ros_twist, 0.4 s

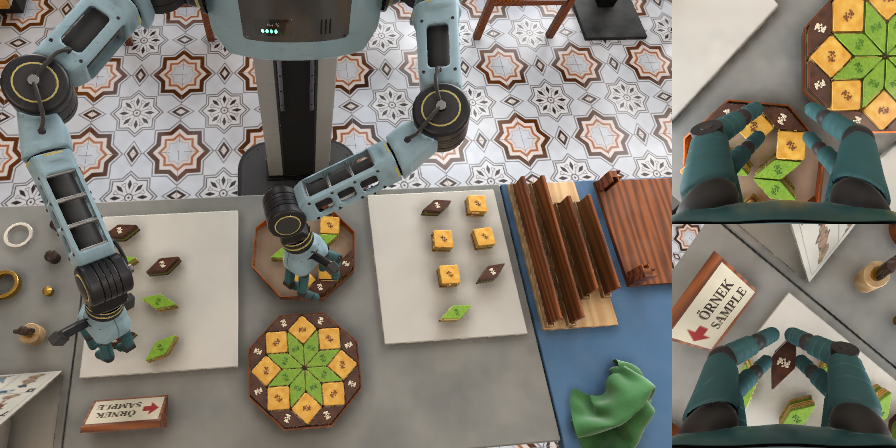R 619 -383 845, 26 -29 -92, -77 -64 -1, 4, tips 19 -12 128, 19 8 127, -19 20 131, -19 -21 131. L 517 22 836, 28 27 -92, 70 -72 0, 43, tips 19 29 131, 19 -29 131, -19 -30 131, -19 30 131. Base. Camera 823 -18 1808, -40 8 -91, 7 100 6

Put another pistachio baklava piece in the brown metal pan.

right_twist: {linear: {x: -0.074, y: 0.216, z: 0.008}, angular: {x: -0.01, y: -0.01, z: -0.55}}
right_gripper: {position: 0.004}
right_thumb: {thumb_x: 0.000, thumb_y: 0.000, thumb_z: 0.000}
right_index: {index_x: 0.000, index_y: 0.000, index_z: 0.000}
right_middle: {middle_x: 0.000, middle_y: 0.000, middle_z: 0.000}
right_ring: {ring_x: 0.000, ring_y: 0.000, ring_z: 0.000}
left_twist: {linear: {x: 0.052, y: 0.210, z: 0.009}, angular: {x: 0.01, y: -0.01, z: 0.49}}
left_gripper: {position: 0.030}
left_thumb: {thumb_x: 0.000, thumb_y: -0.005, thumb_z: 0.000}
left_index: {index_x: 0.000, index_y: 0.006, index_z: 0.000}
left_middle: {middle_x: 0.000, middle_y: 0.006, middle_z: 0.000}
left_ring: {ring_x: 0.000, ring_y: -0.006, ring_z: 0.000}
cmd_vel: {linear: {x: 0.000, y: 0.000}, angular: {z: 0.000}}
